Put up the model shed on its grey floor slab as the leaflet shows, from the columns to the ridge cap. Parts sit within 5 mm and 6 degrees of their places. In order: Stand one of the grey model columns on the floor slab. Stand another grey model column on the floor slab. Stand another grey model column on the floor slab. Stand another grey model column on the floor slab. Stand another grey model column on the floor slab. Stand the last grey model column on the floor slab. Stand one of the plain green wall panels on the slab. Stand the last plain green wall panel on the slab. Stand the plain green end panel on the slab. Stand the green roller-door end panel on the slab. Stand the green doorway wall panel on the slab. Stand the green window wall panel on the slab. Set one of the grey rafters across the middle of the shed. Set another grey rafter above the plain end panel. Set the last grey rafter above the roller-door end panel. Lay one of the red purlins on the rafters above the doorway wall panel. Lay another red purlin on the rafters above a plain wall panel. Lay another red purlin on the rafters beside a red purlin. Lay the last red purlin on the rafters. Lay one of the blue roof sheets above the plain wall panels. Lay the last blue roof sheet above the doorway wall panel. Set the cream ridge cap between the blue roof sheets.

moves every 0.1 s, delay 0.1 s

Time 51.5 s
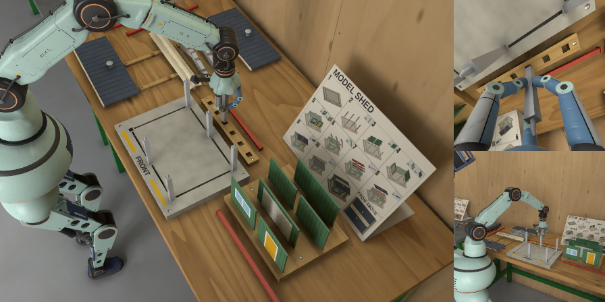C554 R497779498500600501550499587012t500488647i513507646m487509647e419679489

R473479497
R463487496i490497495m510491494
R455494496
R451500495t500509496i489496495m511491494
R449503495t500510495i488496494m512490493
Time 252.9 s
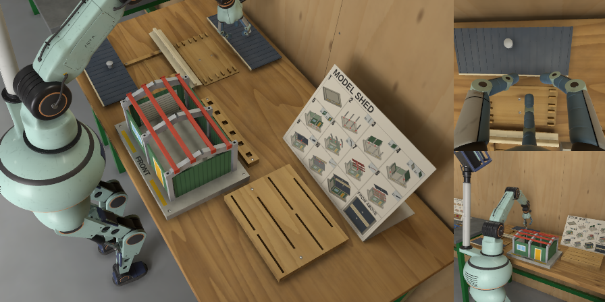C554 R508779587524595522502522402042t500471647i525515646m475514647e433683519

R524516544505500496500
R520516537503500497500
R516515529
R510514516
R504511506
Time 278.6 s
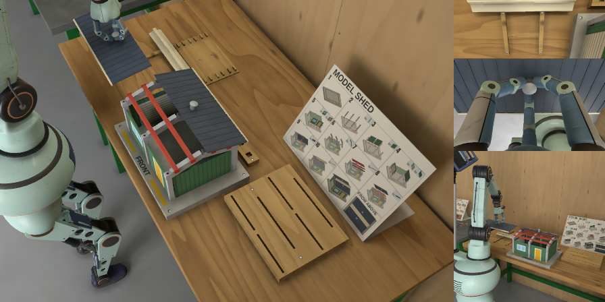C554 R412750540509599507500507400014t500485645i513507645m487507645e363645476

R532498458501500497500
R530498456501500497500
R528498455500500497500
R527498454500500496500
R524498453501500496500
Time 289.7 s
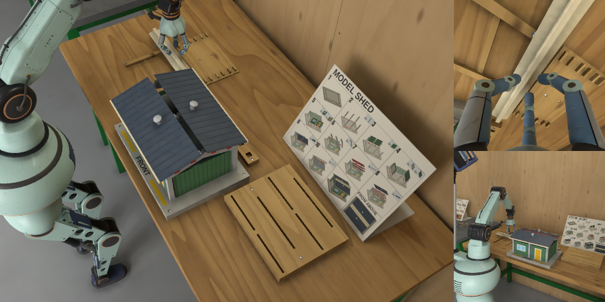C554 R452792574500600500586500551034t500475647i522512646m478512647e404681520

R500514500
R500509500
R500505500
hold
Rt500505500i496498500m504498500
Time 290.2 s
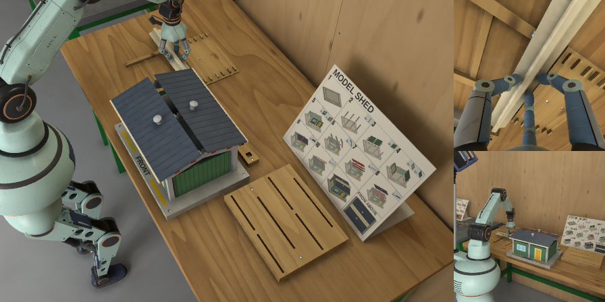C554 R452798574500600500587500550034t500475647i522512646m479512646e405685522

hold
Rt500506500
Rt500507499i496498500m504497500
Rt500507499i496498500m504497500
Rt500507499i496498500m504497500
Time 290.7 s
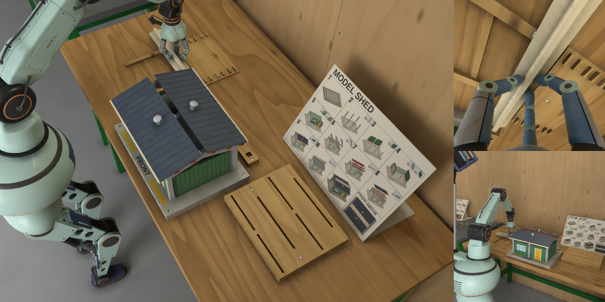C554 R452797574500600500587500550025t500479647i517510646m483511647e405685522

Rt500502499i496498500m504497500
Rt500501499i496497500m504496500
Ri496497500m504496500
Ri496497500m505496499
Ri496497500m505496499
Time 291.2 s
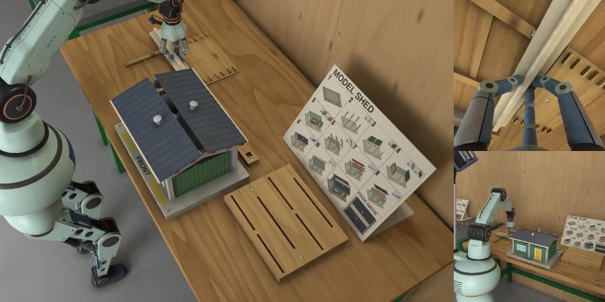C554 R452797574500600500587500550017t500479647i511507647m487508647e405685522

Ri496497500m505496499
Ri496497500m504497500
Ri495497499m504497500
Ri495496500m505497500
Rt500503499i498498499m502498499
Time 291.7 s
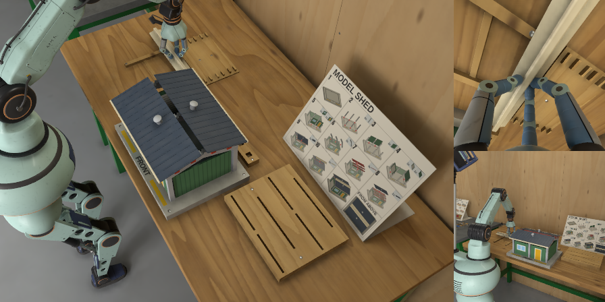C554 R452797575500600501587500550011t500479647i507505647m492505647e405684522

Rt500506497i495496496m505496496
Rt500509496i492494494m508494494
R499503499
R499496499i493495496m507495496
R500487499
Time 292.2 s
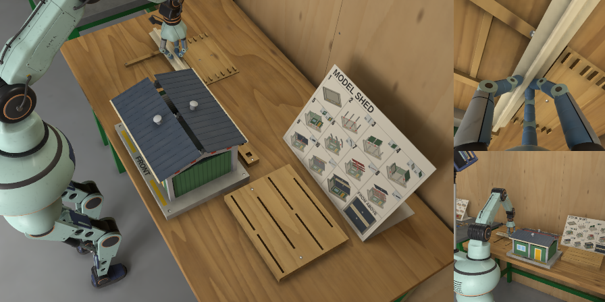C554 R452797574500600501587500550008t500479647i506505646m494504646e405684522

R503476497
R507470491
R515468480
R523469471
R528473465
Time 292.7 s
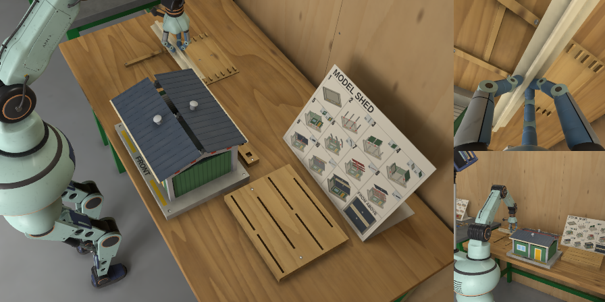C554 R457784568500600501587500550008t500479647i506505646m494504646e404678516

R530475462
R531477461
R531477459
R528477459500500500500
R525477458
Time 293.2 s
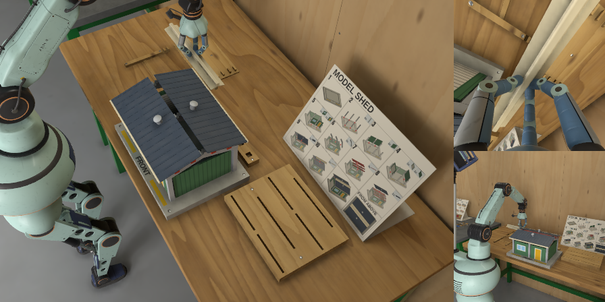C554 R473770548500600501586500550008t500479647i506505646m494504646e407673505

R521477456
R517475454
R510475452
R505475451
R499476451
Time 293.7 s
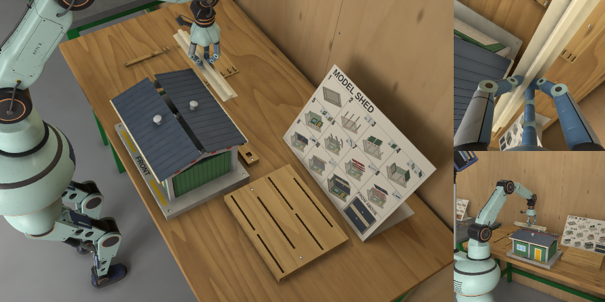C554 R482757523500600502586499550008t500479647i506505646m494504646e407667493

R494476451
R489477452
R486477452
R485477452500500500500
R485478453
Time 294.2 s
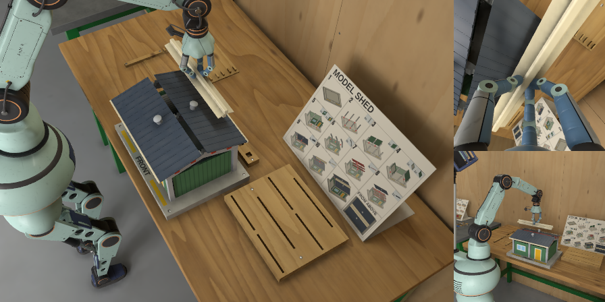C554 R478745497500600502586499550008t500479647i506505646m494504646e398657481

R486483457
R487490462
R490500470
R493508479
R497512489
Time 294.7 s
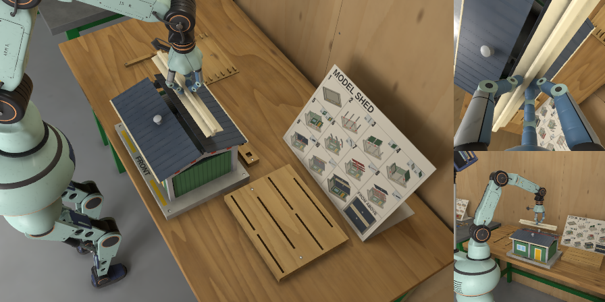C554 R471740476500600502586498550008t500479647i506505646m494504646e389652474

R499511497
R500506500
hold
hold
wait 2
R492501497498499499500
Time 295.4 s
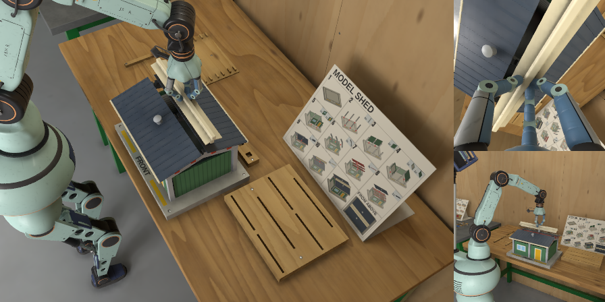C554 R471743474500600502586499550008t500479647i506505646m494504646e389652473

R484502495497499498500
R483501495497499498500
R486502496497499499500
R493508497
R498513499
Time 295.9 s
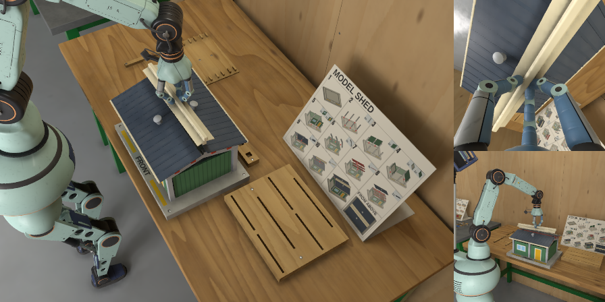C554 R464744472503600497586499552008t500479647i506505646m494504646e383649473

R500512500500500500500
R500508500
R500505500500501500500
R500503499500503500500
R501502498
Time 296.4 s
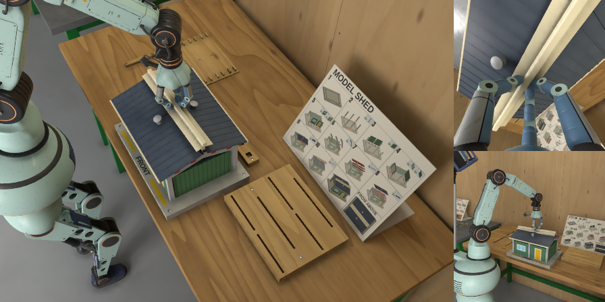C554 R464750472503600497586499551008t500480647i506505646m493504646e384650473

R502503497501499500500
R502503497
R502503497502498501500
R502502498502499501500
R501501498502500502500
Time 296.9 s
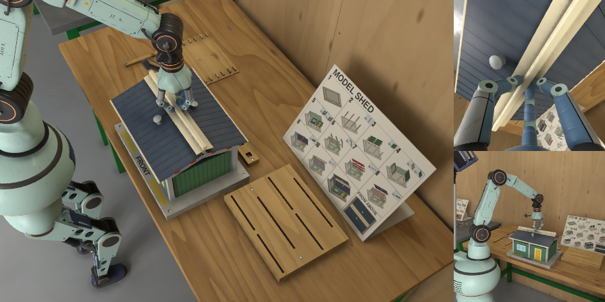C554 R465751471502600499586499552008t500480647i506505646m493504646e386650473

R500501499502501501500
R500501500501502501500
R499502501500501500500
R499503502
hold
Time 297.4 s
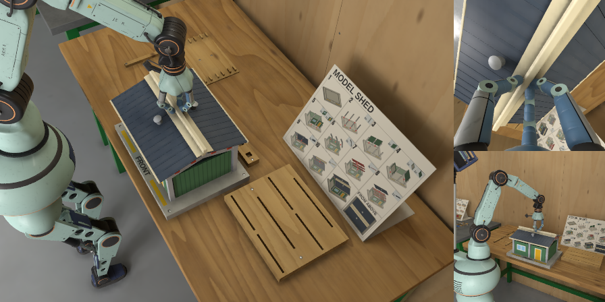C554 R465752470500600501586499550008t500479647i506505646m493504646e387651472

hold
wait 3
Rt500504499i496497498m504497498
Rt500499500i499500500m501500500
Rt500498500i502501500m498501500
Rt500496500i504502500m496502500
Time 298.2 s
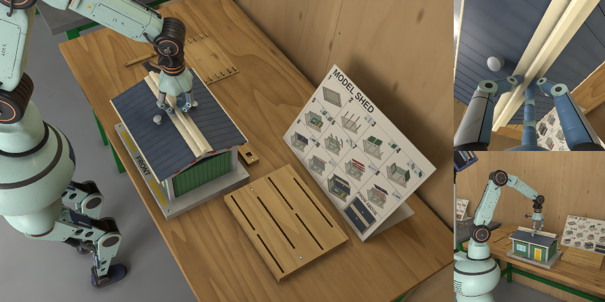C554 R465753471501600501586499550010t500478647i507505647m493505647e387651472

Rt500491500i514508500m486508500
Rt500491499i515508500m486508500
Rt500497499
Rt500504500
hold
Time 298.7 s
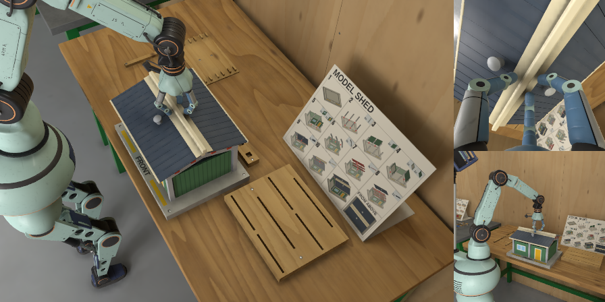C554 R465752471501600501586499550038t500470646i521513646m479513646e387651472

Rm499500500
hold
hold
R500490500t500488500i510505500m489506500
R498479500t500481500i516509500m483509500
R491473499
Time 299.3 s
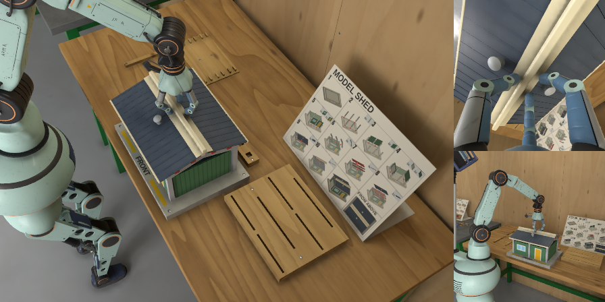C554 R465751471501600501586499550042t500471647i525515646m475514646e386651472

R483470499
R475467499m497502500
R470466498500499501500
R472469498
R479474499
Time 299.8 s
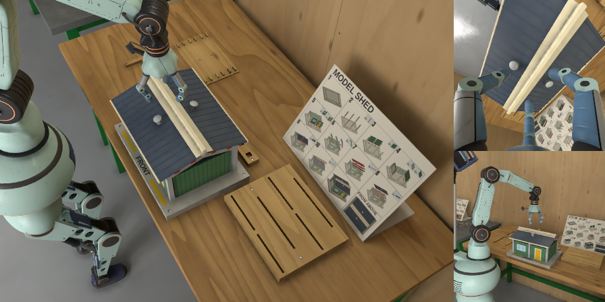C554 R455734470501600501586499551074t500455647i538522646m461522647e372646472

R488481499
R494487500
R498494500
hold
hold
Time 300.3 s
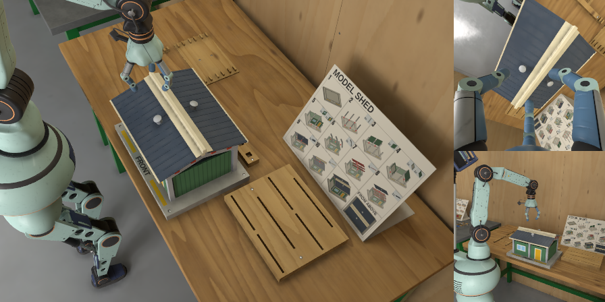C554 R448725470500600501586499551074t500455647i539523646m461522647e363644473

hold
hold
hold
hold
hold
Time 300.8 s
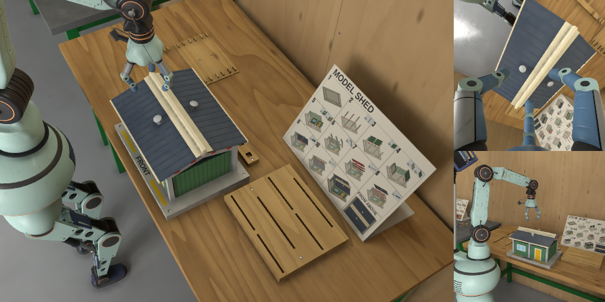C554 R448725470500600501586499551074t500455647i539523646m461522647e364644473

hold
hold
hold
hold
hold
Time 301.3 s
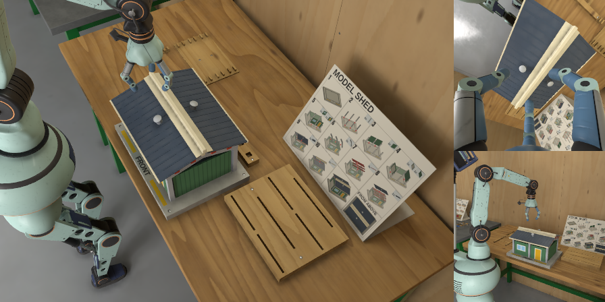C554 R448725470500600501586499551074t500455647i539523646m461522647e364644473

done
